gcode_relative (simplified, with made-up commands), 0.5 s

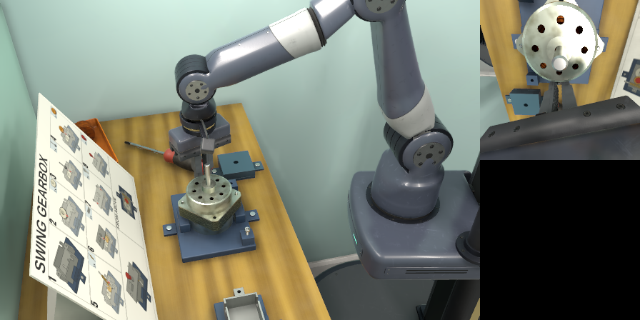R 505 67 84, 0 -1 -100, 85 52 -1, 10. Base. Camera 417 885 791, 1 -77 -63, -100 0 -1

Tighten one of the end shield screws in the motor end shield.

G91 G1 X-3.3 Y-0.4 Z0.2 A-0.1 B-0.1 C-38.3 S24.9
